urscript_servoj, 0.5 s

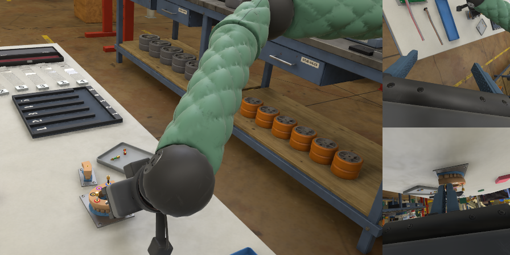R joints 90 38 -106 71 -122 108 -51, 933 -478 845, -12 -75 -65, 99 -14 -2, 5. L joints 60 33 -41 109 -101 78 25, 800 32 1055, 26 -69 -68, -65 -64 40, 110. Torso joints 579. Camera 1231 -39 1255, -63 -63 -45, -73 67 9
servoj([1.5704, 0.6621, -1.8496, 1.2350, -2.1267, 1.8843, -0.8897]) # right
rq_move(244) # right
servoj([1.0540, 0.5688, -0.7216, 1.8948, -1.7569, 1.3688, 0.4340]) # left
rq_move(0) # left
set_torso([0.579])

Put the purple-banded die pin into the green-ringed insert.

servoj([1.5718, 0.6655, -1.8480, 1.2404, -2.1298, 1.8785, -0.8875]) # right
rq_move(209) # right
